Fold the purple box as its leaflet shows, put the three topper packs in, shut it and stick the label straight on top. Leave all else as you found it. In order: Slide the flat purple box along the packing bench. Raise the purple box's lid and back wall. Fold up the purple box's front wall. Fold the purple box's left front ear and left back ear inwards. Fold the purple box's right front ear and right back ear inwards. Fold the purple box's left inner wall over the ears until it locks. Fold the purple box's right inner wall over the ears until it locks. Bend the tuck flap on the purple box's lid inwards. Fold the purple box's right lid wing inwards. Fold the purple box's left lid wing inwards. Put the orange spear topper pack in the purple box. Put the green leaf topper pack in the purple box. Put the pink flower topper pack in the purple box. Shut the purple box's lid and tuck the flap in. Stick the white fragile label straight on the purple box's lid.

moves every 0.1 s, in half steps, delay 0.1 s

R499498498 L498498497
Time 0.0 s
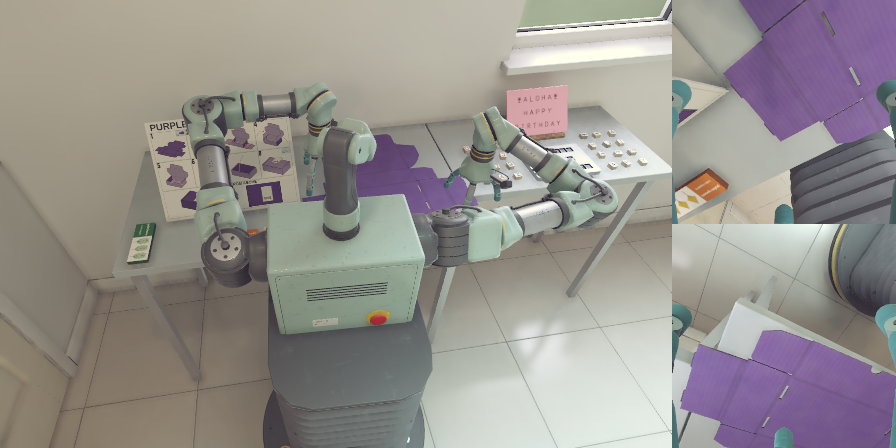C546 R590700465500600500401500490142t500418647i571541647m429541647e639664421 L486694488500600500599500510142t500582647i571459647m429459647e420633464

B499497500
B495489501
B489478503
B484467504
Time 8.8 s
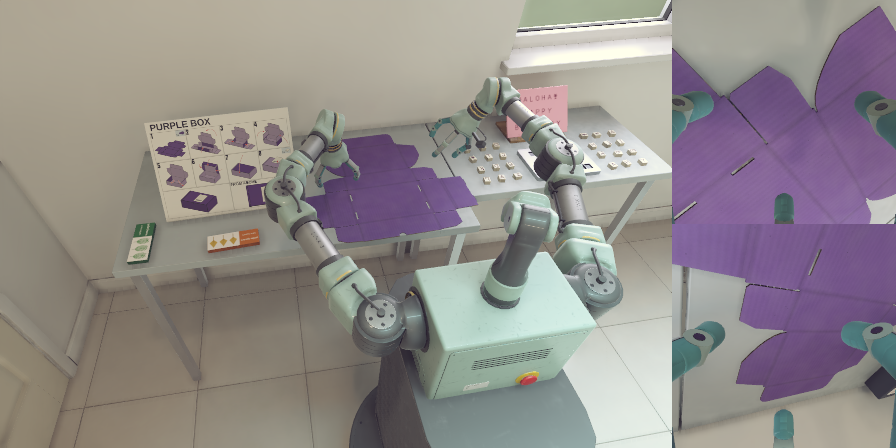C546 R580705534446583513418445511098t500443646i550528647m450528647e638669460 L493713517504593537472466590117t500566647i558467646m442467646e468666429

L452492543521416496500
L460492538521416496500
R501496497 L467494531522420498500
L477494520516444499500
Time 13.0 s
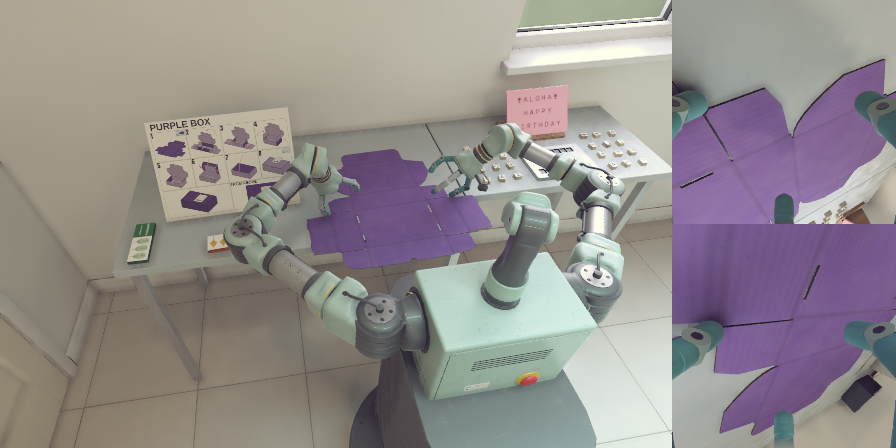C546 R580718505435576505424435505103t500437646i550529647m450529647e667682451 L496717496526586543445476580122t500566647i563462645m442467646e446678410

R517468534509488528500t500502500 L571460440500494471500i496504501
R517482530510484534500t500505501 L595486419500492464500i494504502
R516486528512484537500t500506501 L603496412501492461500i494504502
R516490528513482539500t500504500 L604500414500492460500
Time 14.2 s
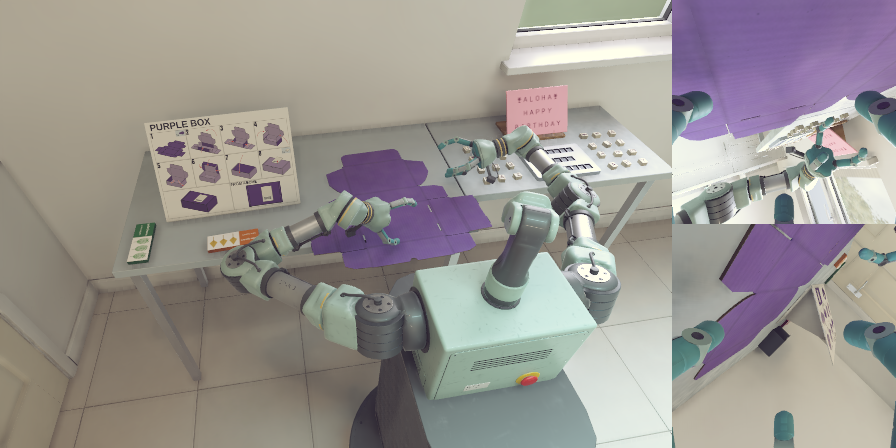C546 R587710519405529493473406478100t500442647i550529647m450529647e657695454 L540715461563560549432512572117t500566647i557467647m442467646e442698402

L501546494
L499532498
hold
Li504500500
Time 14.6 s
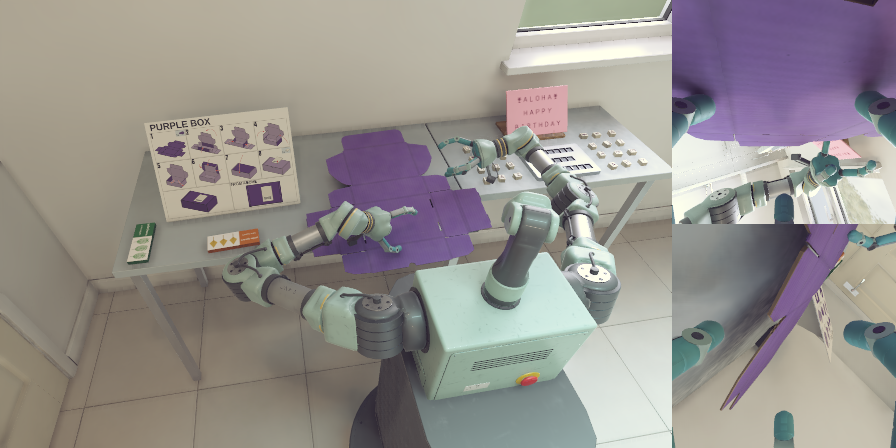C546 R587710519405529493473406477100t500442647i550529647m450529647e657695454 L540721460563560549432513572115t500566647i554466647m442467646e443702400

Li505501500
Li506501500
R495498496
R466498491 Li507502500
R433498484 Lt500501499
R405498478 Li508502499
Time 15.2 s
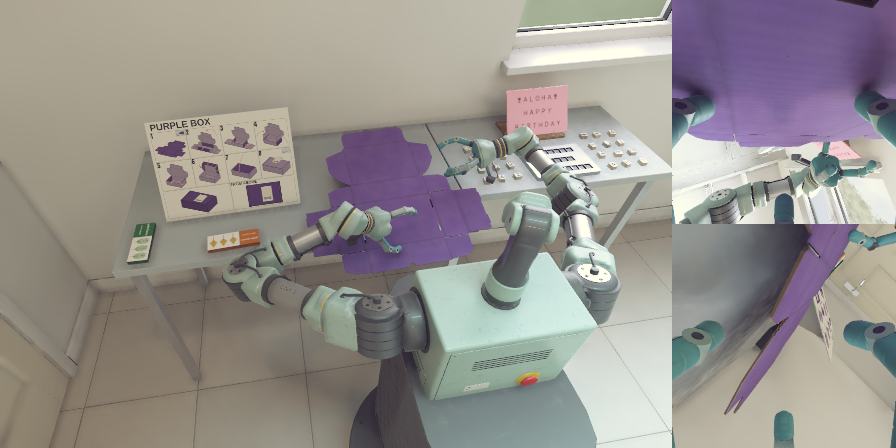C546 R584710519405529493473406477100t500442647i550529647m450529647e656696454 L540721460563560549432513572115t500566647i555466647m442467646e443702400

R397496476 L500504500499500498500i508502499
R396496479 L499502506485500495500i509501499
R402496478504498502500 L498502511468500495500
R437496476515490509500 L496502517455500493500i509501499
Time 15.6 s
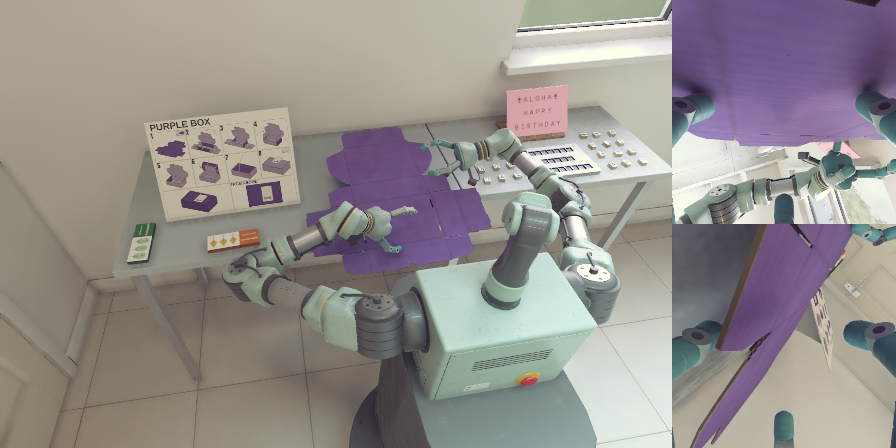C546 R567710515405530493473406477100t500442647i550529647m450529647e651698456 L540721461564561546432517571116t500567646i555467647m442467646e443701401

R475492473531482515500 L496500517450500492500t500500501i510501499
R507486470541472519500 L496500517449500490500
R516482466544464517500t500503500 L499500513450500489500t500501501
R518480465544462517500t500505500 L500504507461500492500i501500499
